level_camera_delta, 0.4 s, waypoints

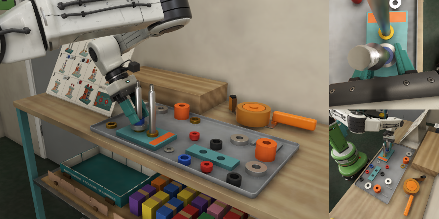R -78 367 874, 47 84 -27, -50 0 -87, 41. Camera 432, 0 37 93, 100 0 0

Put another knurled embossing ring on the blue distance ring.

R474409517
